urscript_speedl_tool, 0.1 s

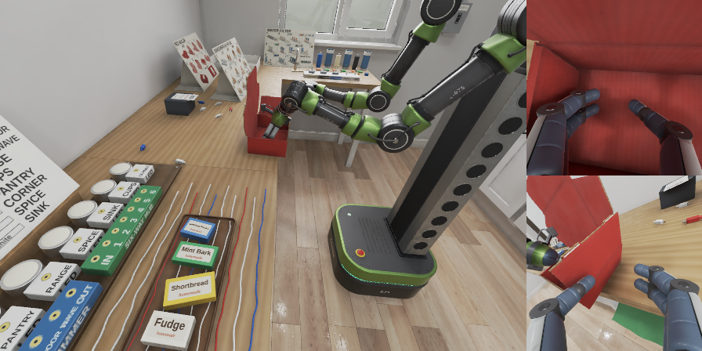R 111 435 1086, -81 27 -52, -41 36 83, 54, tips 0 -35 145, 12 36 147, -12 35 147. L 25 482 853, -46 88 -6, 14 14 98, 40, tips 0 29 145, 12 -28 147, -12 -28 147. Base. Camera 506, 2 62 79, 100 -4 0

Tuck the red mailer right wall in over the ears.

speedl(in_tool([-0.011, -0.052, 0.021, -0.05, -0.28, 0.86]), a=5) # right
rq_move(142) # right
set_thumb([0.000, 0.000, 0.000]) # right
set_index([0.000, 0.000, 0.000]) # right
set_middle([0.000, 0.000, 0.000]) # right
speedl(in_tool([0.000, 0.000, 0.000, 0.00, 0.00, 0.00]), a=5) # left
rq_move(147) # left
set_thumb([0.000, 0.000, 0.000]) # left
set_index([0.000, 0.000, 0.000]) # left
set_middle([0.000, 0.000, 0.000]) # left
set_base([0.000, 0.000, 0.00])
